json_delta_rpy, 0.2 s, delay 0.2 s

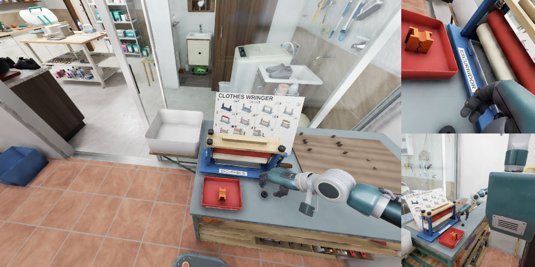R 399 -233 61, 0 1 -100, 64 77 1, 36, tips 15 21 124, 24 72 125, 7 73 125, -10 40 66, -21 39 60. Base. Camera 131 6 624, 69 10 -72, 14 -99 0

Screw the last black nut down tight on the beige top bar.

{"arm": {"position": {"x": 0.2, "y": 0.6, "z": -14.9}}}
